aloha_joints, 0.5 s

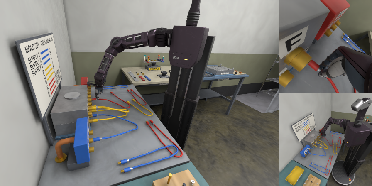R joints 64 70 -122 71 -109 49 -34, 317 -540 54, 17 14 -98, -54 -82 -21, 3, tips 11 23 106, 20 39 104, 6 40 106, -8 34 52, -18 33 47. Torso joints 839. Base. Camera 909 234 572, -76 -49 -44, -57 82 7
[1.117, 1.218, -2.126, 1.246, -1.896, 0.861, -0.586, 0.04, 0.011, 0.023, 0.106, 0.020, 0.039, 0.104, 0.006, 0.040, 0.106, -0.008, 0.034, 0.052, -0.018, 0.033, 0.047, 0.839, 0.000, 0.000, 0.000]

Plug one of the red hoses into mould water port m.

[1.120, 1.227, -2.125, 1.262, -1.906, 0.865, -0.577, 0.35, 0.013, 0.019, 0.104, 0.020, 0.059, 0.105, 0.006, 0.059, 0.105, -0.008, 0.034, 0.055, -0.018, 0.032, 0.050, 0.839, 0.000, 0.000, 0.000]
